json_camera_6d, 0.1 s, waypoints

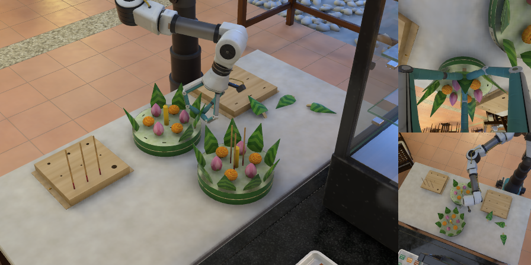R -1 -42 1628, -32 71 62, -60 36 -72, 11, tips 0 -11 166, 9 6 167, -12 7 167. Base. Camera 1056, -1 -78 -62
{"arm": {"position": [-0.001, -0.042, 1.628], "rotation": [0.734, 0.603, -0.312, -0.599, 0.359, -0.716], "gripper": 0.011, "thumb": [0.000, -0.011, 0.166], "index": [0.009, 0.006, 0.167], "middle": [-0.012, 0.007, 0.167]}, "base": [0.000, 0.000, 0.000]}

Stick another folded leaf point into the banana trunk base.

{"arm": {"position": [-0.001, -0.038, 1.631], "rotation": [0.734, 0.603, -0.312, -0.599, 0.359, -0.716], "gripper": 0.000, "thumb": [0.000, -0.010, 0.166], "index": [0.006, 0.005, 0.165], "middle": [-0.007, 0.005, 0.165]}, "base": [0.000, 0.000, 0.000]}
